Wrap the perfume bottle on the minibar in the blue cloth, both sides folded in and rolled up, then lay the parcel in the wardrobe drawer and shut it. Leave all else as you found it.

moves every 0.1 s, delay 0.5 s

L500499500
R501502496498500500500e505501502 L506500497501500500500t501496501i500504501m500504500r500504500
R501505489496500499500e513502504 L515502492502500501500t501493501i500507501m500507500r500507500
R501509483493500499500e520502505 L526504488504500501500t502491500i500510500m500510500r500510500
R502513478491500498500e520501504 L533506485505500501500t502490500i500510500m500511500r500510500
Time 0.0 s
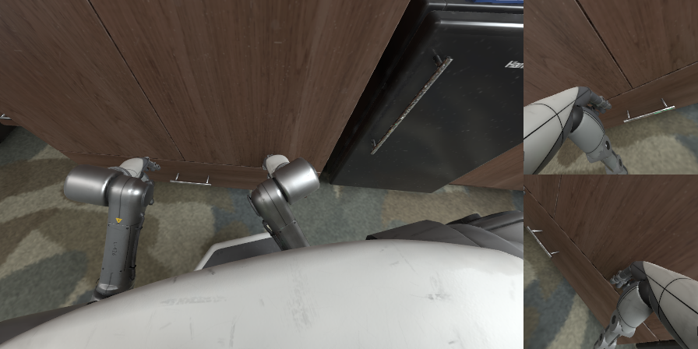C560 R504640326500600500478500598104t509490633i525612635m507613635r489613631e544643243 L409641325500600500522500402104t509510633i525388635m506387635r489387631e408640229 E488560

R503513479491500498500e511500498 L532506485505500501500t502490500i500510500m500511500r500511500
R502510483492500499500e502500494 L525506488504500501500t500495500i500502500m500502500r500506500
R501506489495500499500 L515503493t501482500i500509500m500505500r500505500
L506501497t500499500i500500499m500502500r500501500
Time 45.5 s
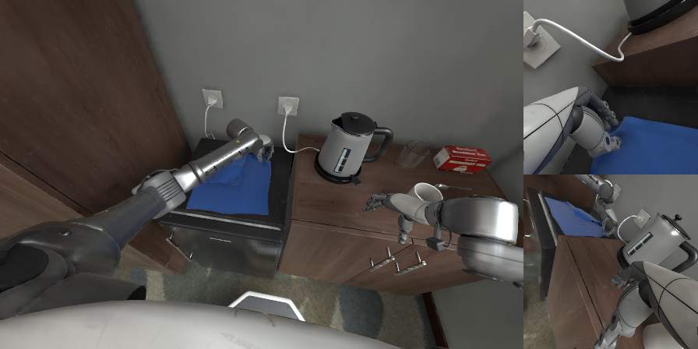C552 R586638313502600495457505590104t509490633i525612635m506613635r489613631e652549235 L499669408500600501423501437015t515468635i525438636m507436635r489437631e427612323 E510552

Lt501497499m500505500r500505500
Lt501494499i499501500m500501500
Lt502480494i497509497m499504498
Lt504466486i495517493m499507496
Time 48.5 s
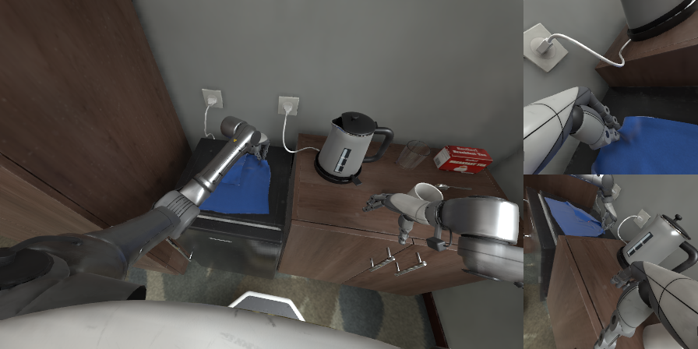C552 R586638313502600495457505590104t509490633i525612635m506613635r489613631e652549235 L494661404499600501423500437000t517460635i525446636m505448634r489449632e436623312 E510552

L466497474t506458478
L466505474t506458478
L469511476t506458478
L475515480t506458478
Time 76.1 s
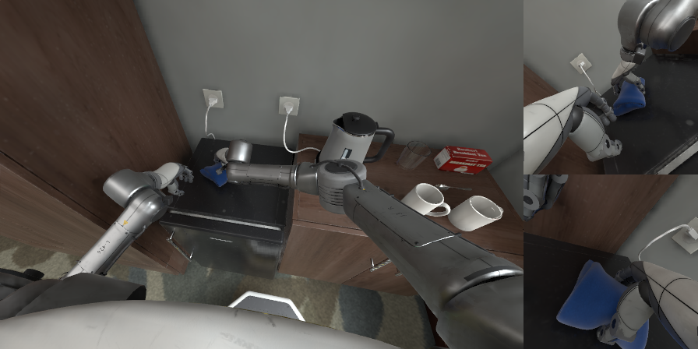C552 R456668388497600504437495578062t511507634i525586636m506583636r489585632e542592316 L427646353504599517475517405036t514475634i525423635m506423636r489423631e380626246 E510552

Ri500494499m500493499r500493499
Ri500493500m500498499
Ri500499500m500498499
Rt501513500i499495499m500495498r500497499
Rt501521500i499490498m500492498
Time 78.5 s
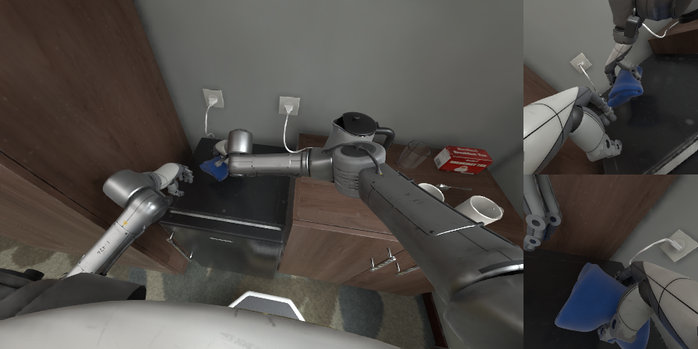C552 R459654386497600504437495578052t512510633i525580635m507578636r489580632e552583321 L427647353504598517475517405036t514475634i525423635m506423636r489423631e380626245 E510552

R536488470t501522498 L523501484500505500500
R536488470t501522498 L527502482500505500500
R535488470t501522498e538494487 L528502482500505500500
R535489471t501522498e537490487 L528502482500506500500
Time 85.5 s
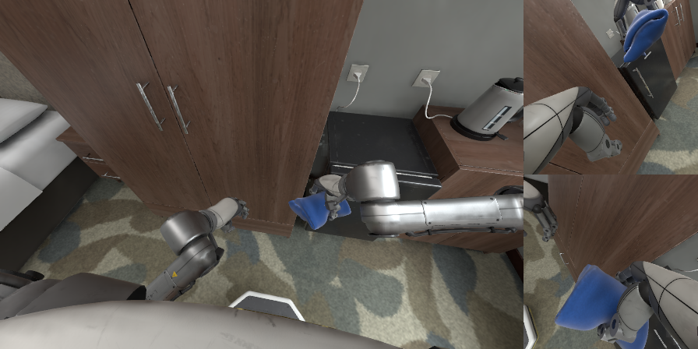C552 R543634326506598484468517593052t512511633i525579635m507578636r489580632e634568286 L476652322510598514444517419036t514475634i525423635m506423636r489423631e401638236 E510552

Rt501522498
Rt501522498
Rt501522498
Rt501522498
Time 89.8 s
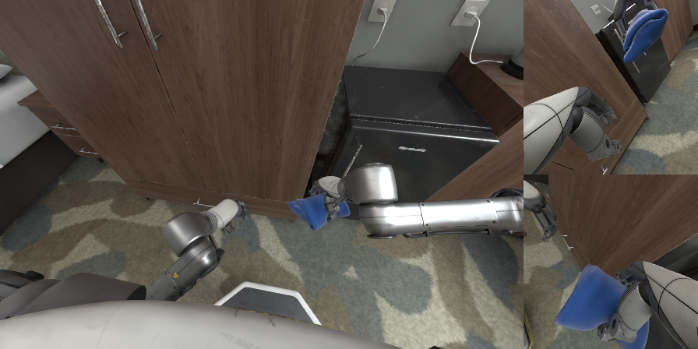C552 R542636325506598484468517593052t512511633i525579635m507578636r489580632e633568286 L476654322510598514444517419036t514475634i525423635m506423636r489423631e400637235 E510552

R500519499t501522498e500520500 L500520499e501521501
R500519500t501522498e500520501 L500520499e500521501
R499520500t501522498e500521501 L500520499e500521501
R499520500t501522498e500521500 L500521500e500521501
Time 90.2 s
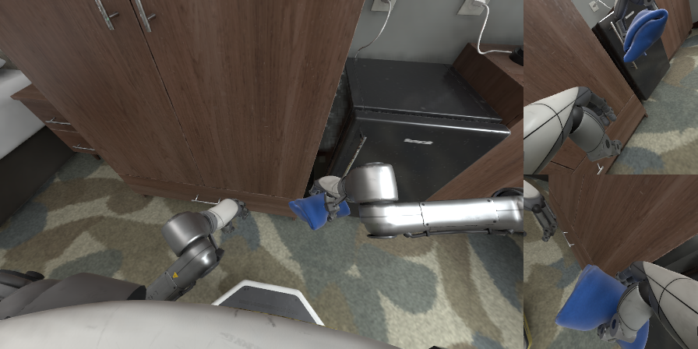C552 R542636326506598484468517593052t512511633i525579635m507578636r489580632e633568286 L476654322510599514444517419036t514475634i525423635m506423636r489423631e400637235 E510552

R500520499t501522498e500521500 L499521500e500521500
R500518499t501522498e500520500 L499519500e500521501
R500516499t501522498e500518501 L500517499e500521502
R500514500t501522498e500516501 L500514499e500521504
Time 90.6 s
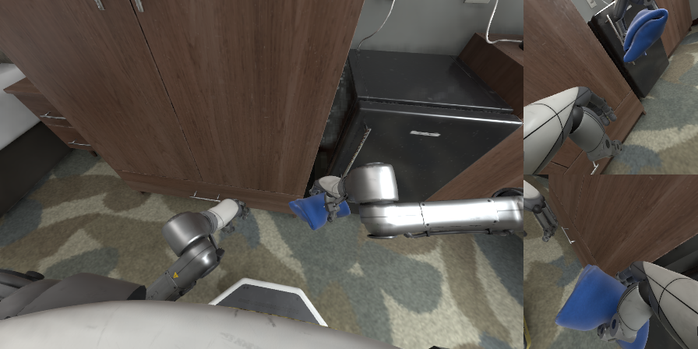C552 R542636326506598484468517593052t512511633i525579635m507578636r489580632e633568286 L476654322510599514444517419036t514475634i525423635m506423636r489423631e400637236 E510552

R500511500t501522498e500513501 L500511499e500517503
R499507499t501522498e500509501 L500508500e501511502
R499503499t501522498 L500505500e501505501
Rt501522498
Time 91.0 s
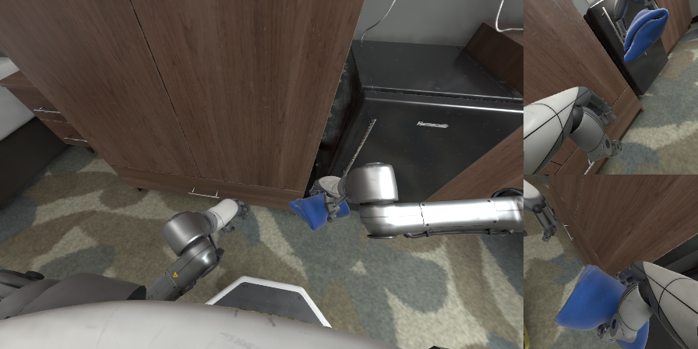C552 R542635325506598484468517593052t512511633i525579635m507578636r489580632e633568286 L476654322510599514444517419036t514475634i525423635m506423636r489423631e400637236 E510552

Rt501522498
Rt501522498
Rt501522498
Rt501522498
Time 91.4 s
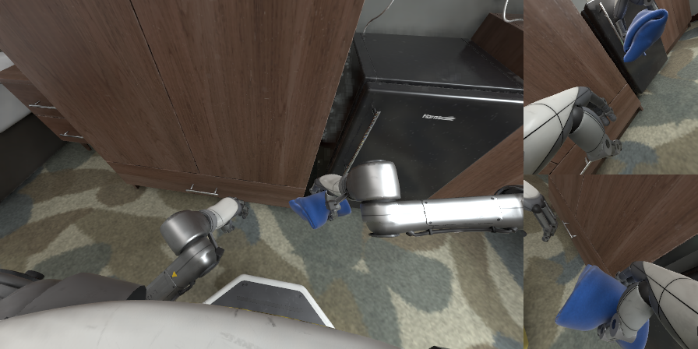C552 R542634325506599484468517593052t512511633i525579635m507578636r489580632e633567286 L476652322510599514444517419036t514475634i525423635m506423636r489423631e400638236 E510552

R498500500t501522498 L497502502501500500500
R493501502t501522498 L490508508503498499500
R488502504499501499500t501522498 L483515515505496497500
R483503506498502499500t501522498 L476521522508494496500
R480504507498501499500t501522498 L471525527510494496500
R479504508498501500500t501522498 L469527529511493496500
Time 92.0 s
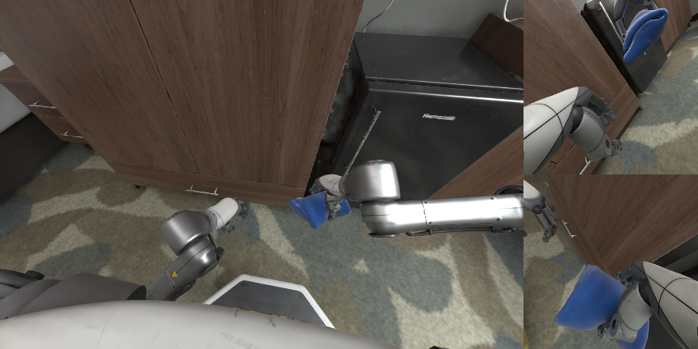C552 R542634326506599484468517593052t512511633i525579635m507578636r489580632e633567286 L476652322510598514444517419036t514475634i525423635m506423636r489423631e400638236 E510552

R479504508498502500500t501522498 L468528529511493496500
R479504507498501499500t501522498 L469527528511493496500
R479504508498501499500t501522498 L469527528511493496500
R479504508498502499500t501522498e479501519 L469528529511493496500
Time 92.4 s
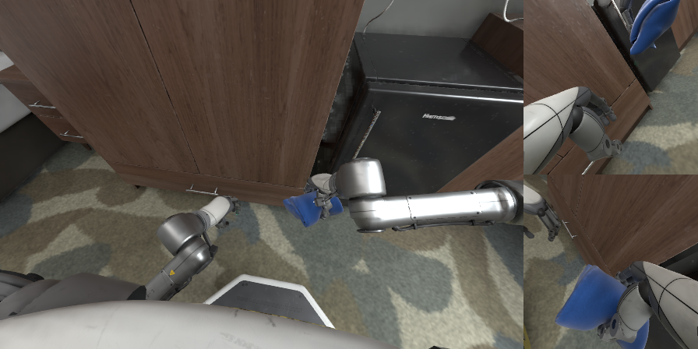C552 R535636328506598481470520593052t512511633i525579635m507578636r489580632e627571293 L466661332513596525451528418036t514475634i525423635m506423636r489423631e396635230 E510552

R479503508498502500500t501522498e479502517 L469528529511492496500
R479504507498501500500t501522498i499487497m499489497r500497499 L470527529511492497500
R479504508498501500500t501522498 L470527529511493497500
R479504508498501499500t501522498 L470528529511493496500
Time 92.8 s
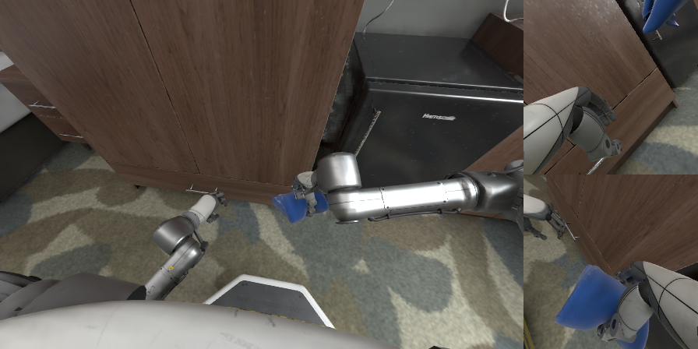C552 R527638331507597477472524593052t512511633i525579635m507578636r489580632e618574301 L453673345516590540461543419036t514475634i525423635m506423636r489423631e399636226 E510552

R479504507498501499500t501522498i499487498 L470527529510492496500
R480504507498502500500t501522498 L471527529510492496500
R480503508498502500500t501523498 L472527529510493497500
R479503508498501499500t502523498i499487497m500489497 L477526528508494497500
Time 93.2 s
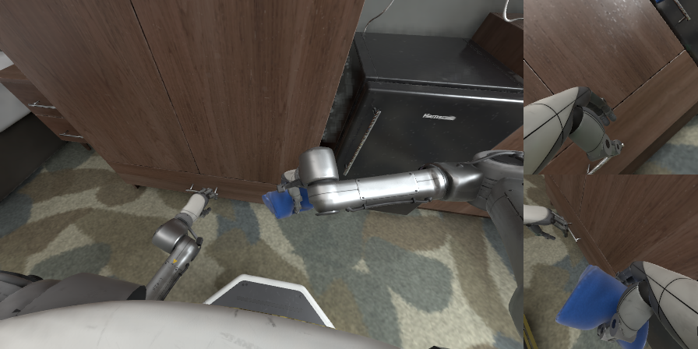C552 R518640335507596473474528593051t512511633i525578635m506577636r489580631e608576308 L440684358516582555472557423036t514475634i525423635m506423636r489423631e408640229 E510552

R479504508498501499500t502523498 L483524527506495498500
R480504507498501500500t502523498e478501509 L492520523504497499500
R480504507498501500500t502523498i499486497m500488497e478500509 L499516519
R479504507498502500500t502523498 L502513516500499501500
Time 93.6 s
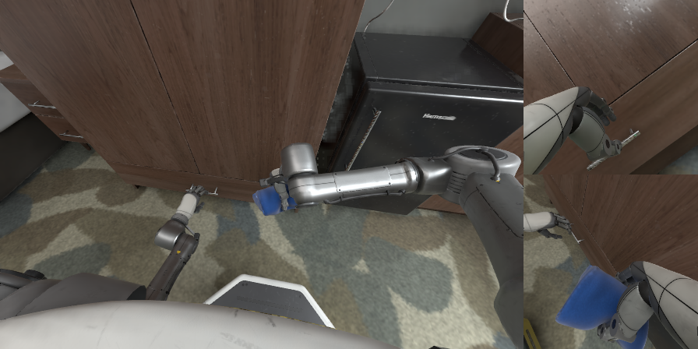C552 R510642338507595470477531592051t512511633i525578636m506577636r489580631e601577312 L429695370515573567483568429036t514475634i525423635m506423636r489423631e415643237 E510552

R481503507t502523498 L502512514
R485502506499501500500t502524498 L502509511
R490501504t502524498 L502506508
R495500502t502524498 L501502504
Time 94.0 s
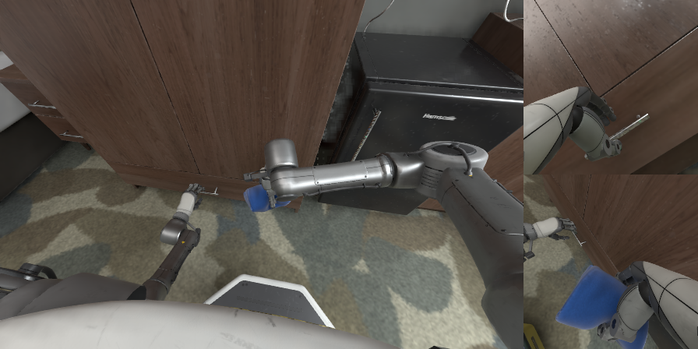C552 R501645341508594466478535591051t512511633i525578636m507577636r489580631e591579316 L423705381514566573488575435036t514475634i525423635m506423636r489423631e419644254 E510552

Rt502524498
Rt502524498
Rt502524498
Rt502524498
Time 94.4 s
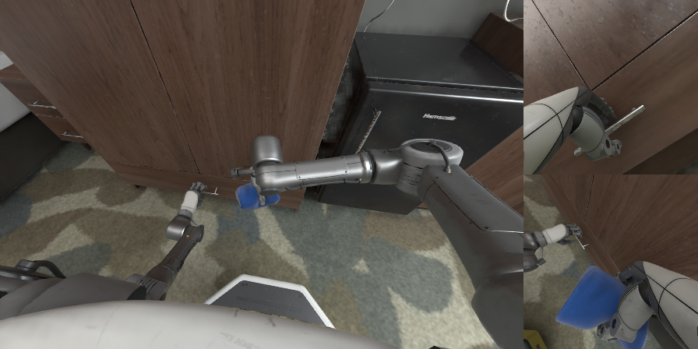C552 R493647344508593463480538591051t512511634i525578636m507577637r489580631e581580319 L424710387513567574488575435036t514475634i525423635m506423636r489423631e422643267 E510552

Rt502524498
Rt502524497 L500498501
R501498500t502524497
Rt502524497
Rt502524498
Rt502523498
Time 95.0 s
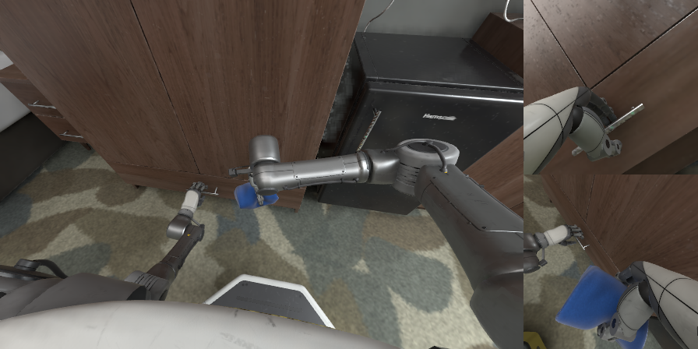C552 R492647344508593463480537591051t512511634i525578636m507577637r489580631e581580319 L423710387513567573488574434036t514475634i525423635m506423636r489423631e422643267 E510552

Rt502523497
Rt502524497 Li500501500m500501500
Rt502524497 Lt501496500i500505500m500505500r500504500
Rt502523498 Li500505500m500506500
Rt502523498 Lt501496500i500505500m500506500r500505500
Rt502523498 Lt501496500i500505500m500506500r500505500
Rt502524498 Li500505500m500506500r500505500
Rt502524497 Lt501497501i500506500m500506500r500505500
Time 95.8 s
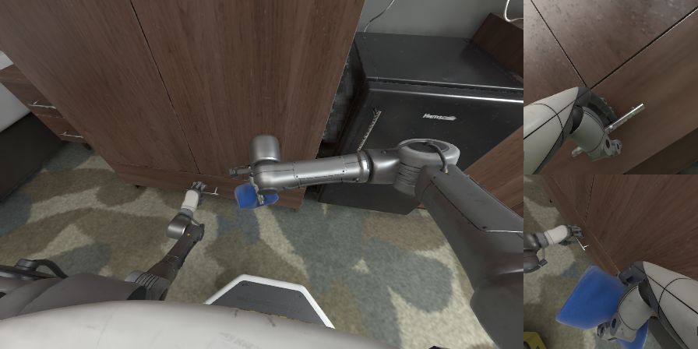C552 R493647344508593464480537591051t512511634i525578636m507577637r489580631e581580319 L423710387513567573488574434036t514475634i525424635m506423636r489423631e422643267 E510552

Rt502524497 Lt501497501i500506500m500506500r500505500
Rt502524497 Lt501496500i500506500m500506500r500505500
Rt502523498 Lt501494500i500506500m500506500r500505500
Rt502523498 Lt501494500i500506500m500506500r500505500
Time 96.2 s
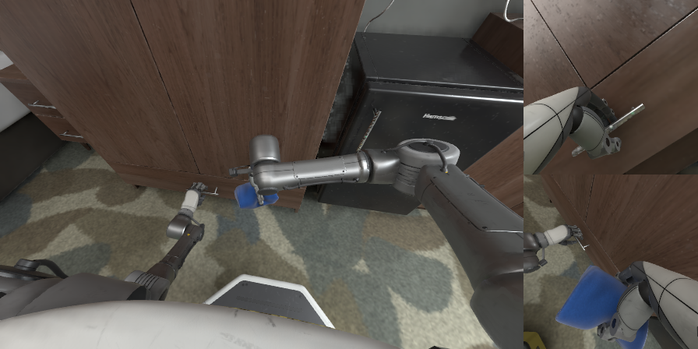C552 R493647344508593464480537591051t512511634i525578636m507577637r489580631e581580319 L423710387513567573488574434023t515470634i525431636m506432636r489430631e422643267 E510552

Rt502523498 Lt501495500i500506500m500505500r500505500
Rt502524497 Lt501494500i500501499r500505500
Rt502524497 L500499495t501494500m500502499r500499500
Rt502524498 L499499489t501494500i499500499
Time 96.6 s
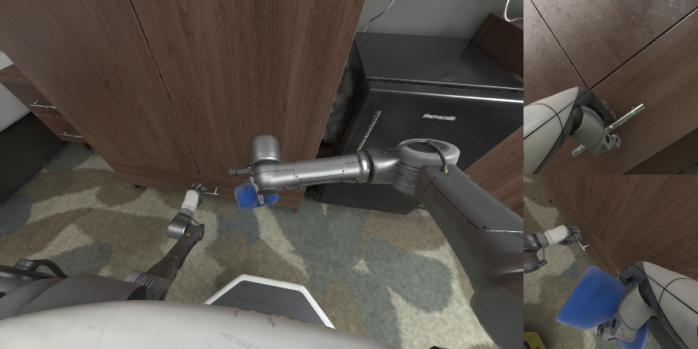C552 R493647344508593464480537591051t512511634i525578636m507577637r489580631e581580319 L423710387513567573488574434013t516467635i525437636m506438636r489435631e422643267 E510552

Rt502523498 L497499480t501490496i498511497m500506497r500505498
Rt502523498 L495499469t502479490i496522492m499514493r500509496
Rt502524497 L493499457t504466480i494531487m499520489
Rt502524497 L492500448t504465480i492531486m498520489
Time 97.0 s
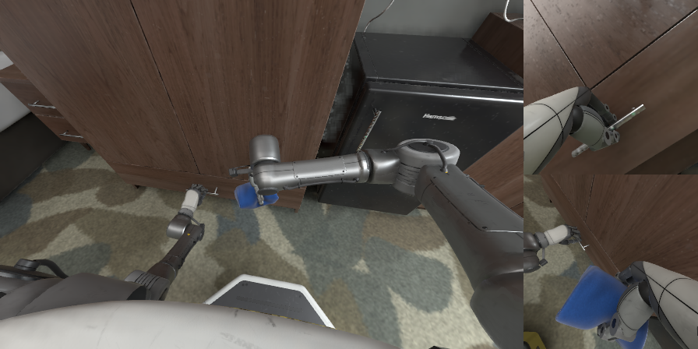C552 R493647344508593464480537591051t512511634i525578636m507577637r489580631e581580319 L423710387513567573488574434001t517459635i526441636m506444636r489440632e422643267 E510552

Rt502524497 L491500446t504465481i492529487
Rt502523498 L491499447t504466481r500508497
Rt502523498 L490499447t504465481r501508497
Rt502523498 L490500447t504465480
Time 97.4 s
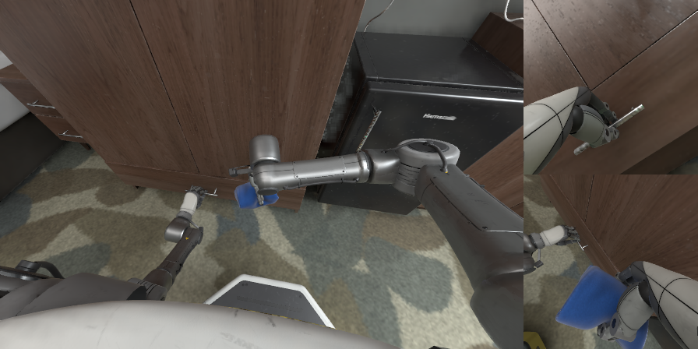C552 R493647344508593463480537591051t512511634i525578636m507577637r489580631e581580319 L423710382513567573488574434003t518455634i528435638m507438639r488434634e421644261 E510552

Rt502524497 L490499447t504465480m505517490
Rt502524497 L490499447t503465480
Rt502524498 L490499446t503465481
Rt502523498 L490499447t503465481m505518490
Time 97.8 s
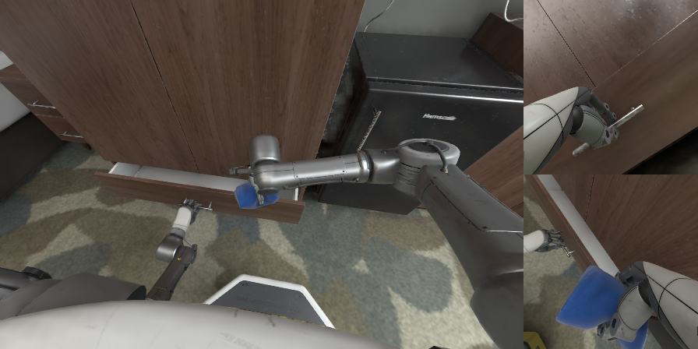C552 R493647344508593463480537591051t512511634i525578636m507577637r489580631e581580319 L420710363513567573488574434000t518456634i526438637m501441638r487436632e418644242 E510552

Rt502523498 L491499454t502465481
Rt502524497 L492499464t502465481m504518490
Rt502524497 L495499477t502465481
Rt502524497 L497499488t501465481m502516491
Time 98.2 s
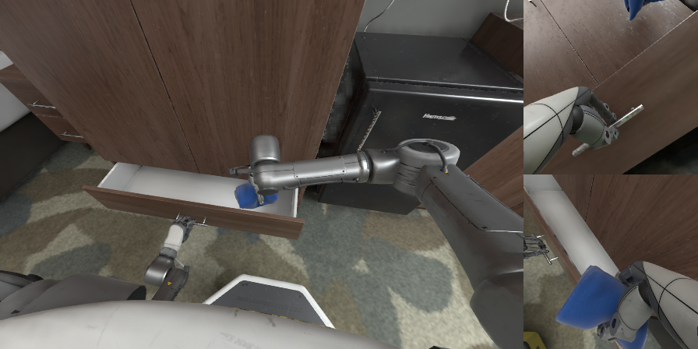C552 R493647344508593463480537591051t512511634i525578636m507577637r489580631e581580319 L416710343513567573488574434000t518456633i526438637m501441638r487436632e416641225 E510552

Rt502523498 Lt501465481m498511494
Rt502523498 Lt501465481
R501499499t502523498 L498498495t501465481m501513493
R501508500499500499500t502524497 Lt501465481
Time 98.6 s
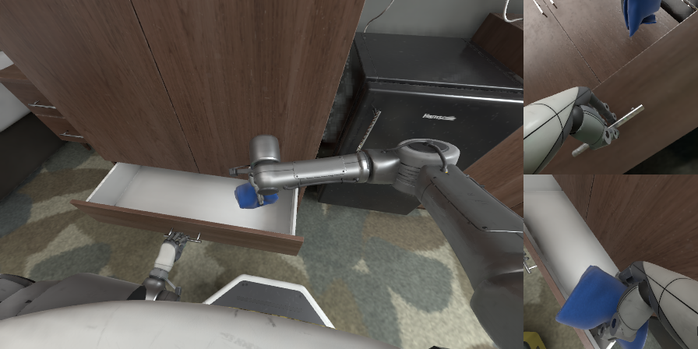C552 R493647344508593464480537591051t512511634i525578636m507577637r489580631e581580320 L413710325513567573488574434000t518456633i526439637m506442637r488437632e415637212 E510552

R500522500497500499500t502524497 Lt501465481m499512494
R500536501496500499500t502524498 Lt500465481i495526488m499511494
R500545501495500499500t502523498e489521493 Lt500465481
R500551501495501499500t502523498e486523492 Lt500465481i495526488m499512493
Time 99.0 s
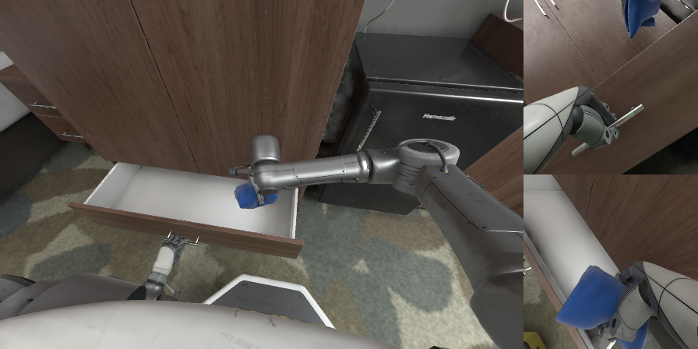C552 R493647344508593464480537591051t512511634i525578636m507577637r489580631e581580320 L413710324513567573488574434000t518455633i525440637m506443637r489437632e415636211 E510552

R500552502495501499500t502524497e483524492 Lt500466481m498511494
R500553501495500499500t502524497e481525491 Lt500466481
R500553501495500499500t502524497e478525489 Lt500466481m499512494
R500552502495500499500t502523497e475524488 Lt500466481
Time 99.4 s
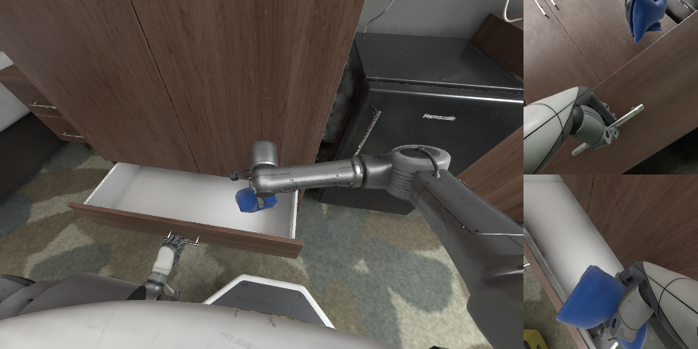C552 R493659344510591459481542589051t512511634i525578636m507577637r489580631e577587318 L413710324513567573488574434000t518455633i525439637m507443637r489437632e415636211 E510552

R500552502496500499500t502523497e471523487 Lt499466481
R500547502497500500500t502523497e471521487 Lt499466481m500512493
R500538502499500500500t502523498e473518488 Lt499466481
R500530504t502523498e476514489 Lt499466481i495525488
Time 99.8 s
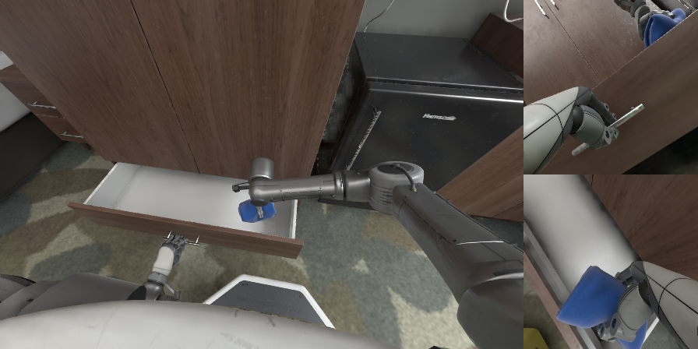C552 R493679345511587451482550585051t512511634i525578636m507577637r489580631e571594315 L413710324513567573488574434000t518455633i525439637m506443637r489437632e415636211 E510552

R499523506t502523498e479511491 Lt499466481m500512494
R498516510504501501500t502524498e483508493 Lt499466481m500511494
R497511514507500501500t502524498 Lt498466481i495525489
R496508517509500502500t502524497 Lt498466481m498510495
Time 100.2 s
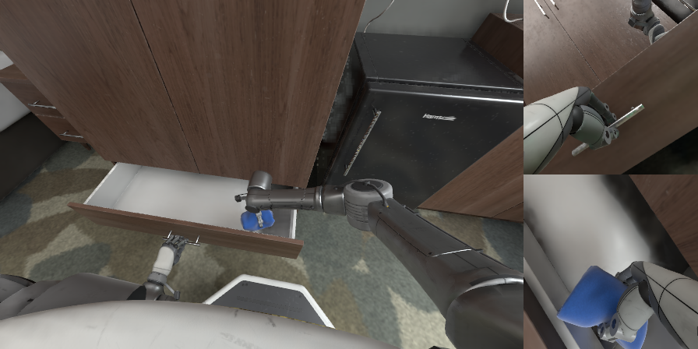C552 R493701345512582444483557580050t512511633i525578636m507577637r489580631e559604310 L413710324513567573488574434000t518455633i525439637m506443637r489437632e415637211 E510552

R496506518511500502500t502524497 Lt498466481
R497505519513500503500t502524497 Lt498466482
R497505518516500503500t502524497 Lt498466481m499511494
R497505515518500504500t502524497 Lt498466481
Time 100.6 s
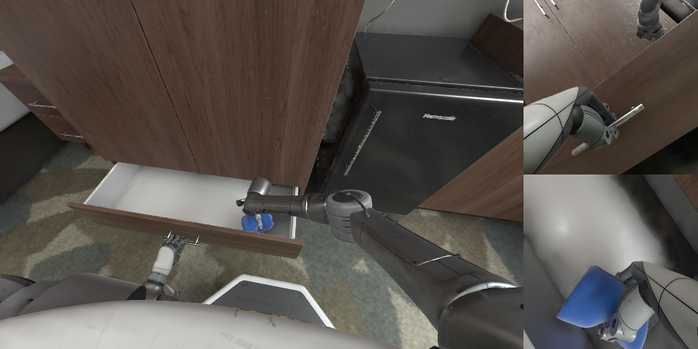C552 R492713349511583446483555581051t512511634i525578636m507577637r489580631e548610305 L413710324513567573488574434000t518455633i526440637m508443637r489437632e415636211 E510552

R497505512517500504500t502524497 Lt497466481
R499505508513500503500t502524497 Lt497466481
R499504504509500502500t502524498 Lt497466481
R500503502505501502500t502524498 Lt497466481
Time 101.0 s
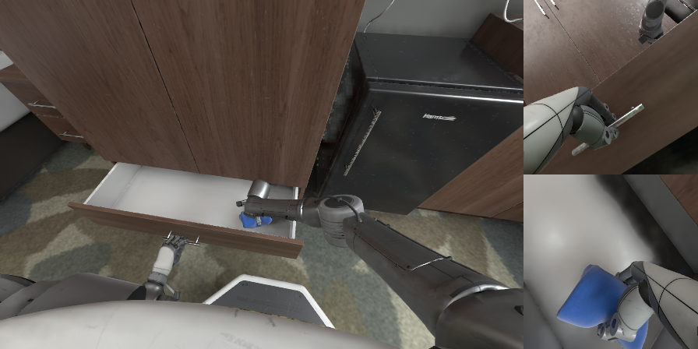C552 R491716356509590457481544588050t512511634i525578636m507577637r489580631e546611304 L413710324513567573488574434000t518455633i524439637m507442637r489437632e415636211 E510552

Rt502525498 Lt497466481
R500501499501500500500t502525497 Lt497466481
Rt502526497 Lt496466481
Rt502526497 Lt496466482
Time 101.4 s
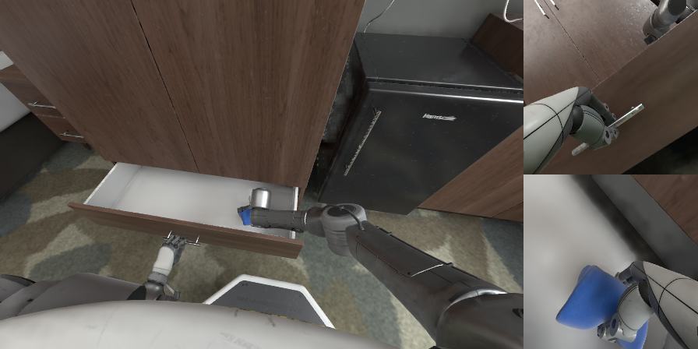C552 R489719363505598480479521596050t512510634i525577636m507576637r489580631e548617299 L413710324513567573488574434000t518455633i524439637m507442637r489437632e415637211 E510552

R500498500t502526497 Lt496466482
Rt502526497 Lt496466482
Rt502525497 Lt496466481m499510495r499507497
Rt502525497 Lt496466481
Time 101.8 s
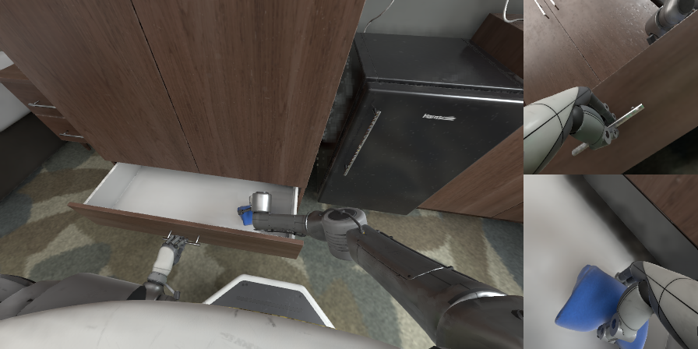C552 R489720363504598483480518596051t512509634i525576635m507576636r489579631e549617299 L413710324513567573488574434000t518455633i524439637m507442637r489437632e415637212 E510552

Rt502525498 Lt495466481i496525489r500506498
R500498500t502525498 Lt495466481
Rt502525498 Lt495467481
Rt502525497 Lt495467481i495524489
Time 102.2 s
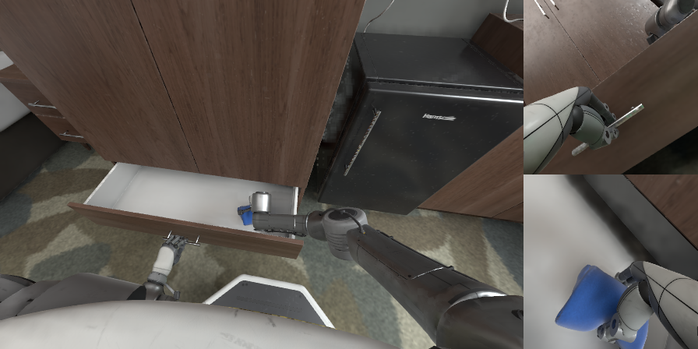C552 R489719363504598483480518596050t512509634i525576636m507576636r489579631e549617299 L413710324513567573488574434000t518455633i524439637m507442637r488437632e415637211 E510552

Rt502525498 Lt495467481
Rt502525498 Lt495467482i495523490
Rt502525498 Lt494466482i493521491
Rt502525497 Lt494467482i494523490
Rt502525497 Lt494467482i498528487r500507497
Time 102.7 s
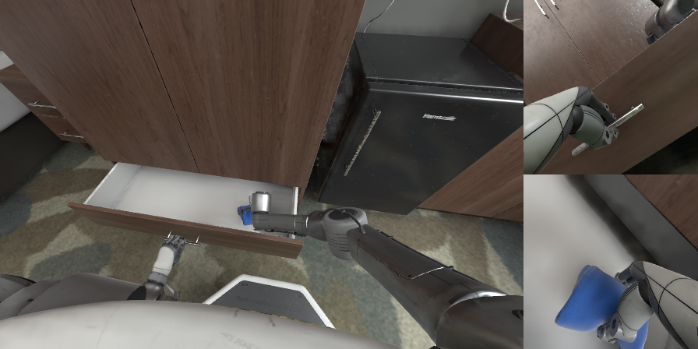C552 R489719363504598483480518596051t512509634i525576636m507576636r489579631e549617299 L413710324513567573488574434000t518455633i526439637m507442637r488437632e415636211 E510552

Rt502525498i499489497r500498500 Lt494467482
Rt501515500i499499500m500500499r500505501 Lt493467482i494522491
Rt499500501i500516501m500517500r500517501 Lt493467482i494521491r500506498
Rt498490500i500526500m500522500r500519501 Lt493467482i492519493
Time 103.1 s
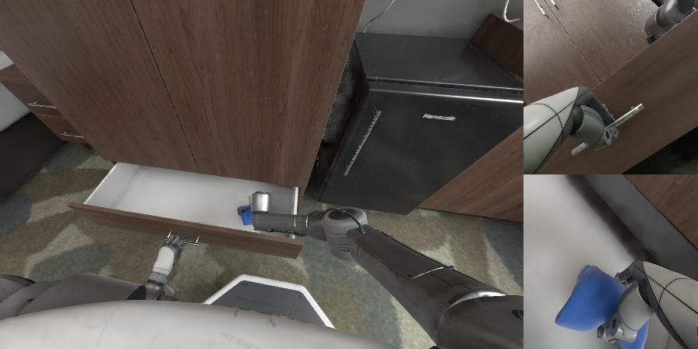C552 R489719363504598483480518596051t512509634i525576636m507576636r489579631e549617299 L413710324513567573488574434000t518454632i521439637m507443637r488437632e415637211 E510552

Rt498487500i500524499m499522499r500519499 Lt504467482i487524489m499514492r501507497
Rt498489499m500514498 Lt504467483i489526488
Rt499496499i500503499r500505499 Lt504468483i494527487
Rm500501500 Lt504467482i493525488
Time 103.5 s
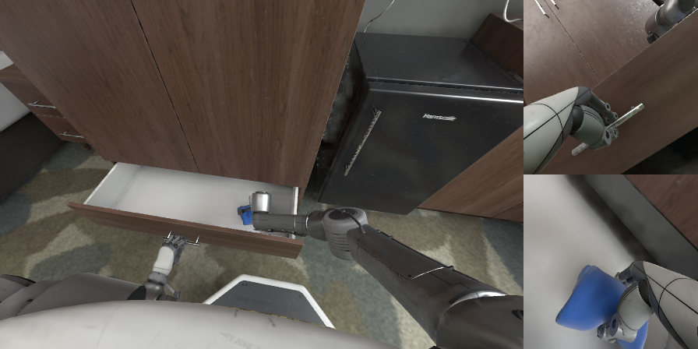C552 R489719363504598483480518596053t512510634i525579636m507579637r489583632e549617299 L413710324513567573488574434000t518454633i532440637m507443637r487438632e415637212 E510552

Rt500501500r500499500 Lt504467482i493526487r501506498
R500497499 Lt504467482m496512493
R501494499 Lt504467482i493525488
R501489500 Lt504467482
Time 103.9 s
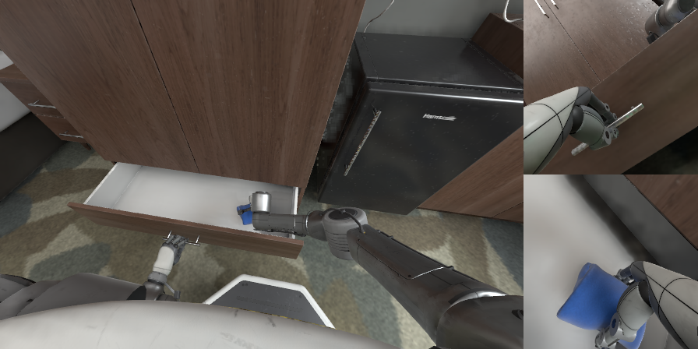C552 R489719363504598483480518596090t510498634i525605635m507603635r489605631e549617299 L413710324513567573488574434000t518454633i527440637m510444636r488438632e415637212 E510552

R501484500 Lt504467482m499513493r500506497
R500476499 Lt504467482
R501467499 Lt504467482
R501459498e526482515 Lt504467482m496512493
R503454496e529478516 Lt504467482
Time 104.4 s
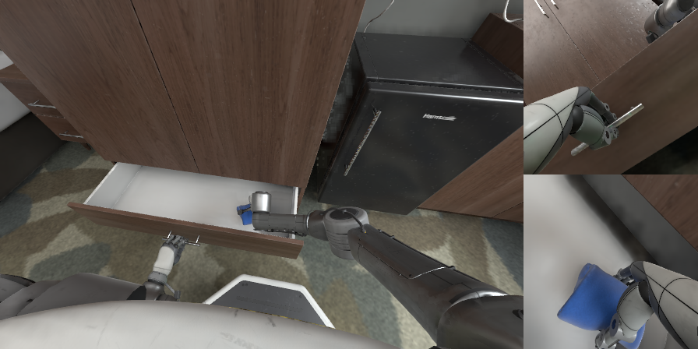C552 R489718363504598483480518596089t510498634i525604635m506603636r489604631e550617299 L413711324513567573488574434000t518454633i526441636m507445636r489438632e415637212 E510552

R507453490e532479513 Lt504467482
R512454485e534480510 Lt504467482
R514455483e533481507 Lt504467482
R515456482e531481506 Lt504467482
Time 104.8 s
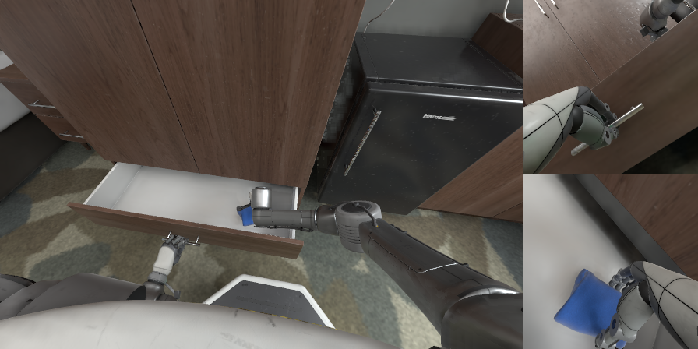C552 R489709363504599483480517596089t510498634i525604635m506603636r489604631e558614302 L413711324513567573488574434000t518454633i527441636m509445636r489439631e415637212 E510552

R515456481e529480505 Lt504467482
R515456481e527479504 Lt504467482
R515456481e525479504 Lt504467482
R514459482e522480503 Lt504467482
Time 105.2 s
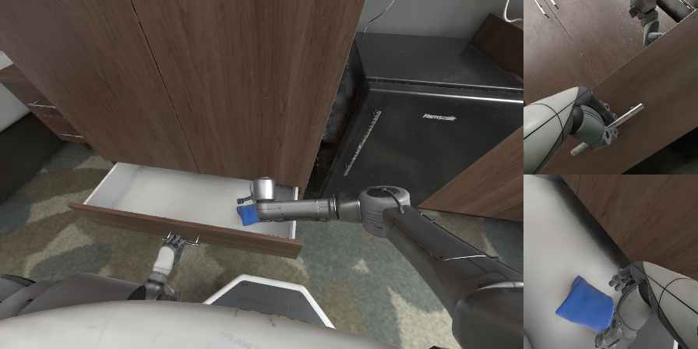C552 R493687359504599484480516597089t510499634i525604635m506603636r489604631e576603308 L413710324513567573488574434000t518454633i526441636m507445636r489439631e415637212 E510552

R511467485e517482503 Lt504467482
R508476490 Lt504467482
R505488494 Lt504467482
R502495498499500500500 Lt504467482
